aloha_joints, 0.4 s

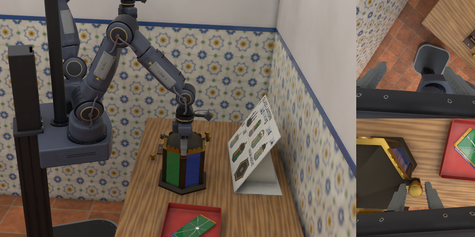R joints -2 21 -33 107 -9 46 -9, 387 -393 205, 0 1 -100, -25 -97 -1, 35. L joints -7 -5 -10 87 -21 96 7, 341 349 472, 0 0 -100, 22 -98 0, 110. Torso joints 577. Camera -126 -1804 1040, 30 86 -43, 95 -31 4
[-0.130, -0.086, -0.180, 1.525, -0.365, 1.677, 0.124, 1.00, -0.026, 0.360, -0.573, 1.871, -0.150, 0.799, -0.152, 0.32, 0.577]

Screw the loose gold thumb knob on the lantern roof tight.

[-0.130, -0.086, -0.180, 1.525, -0.366, 1.677, 0.125, 1.00, 0.145, 0.332, -0.354, 1.870, -0.272, 0.817, -1.030, 0.32, 0.577]
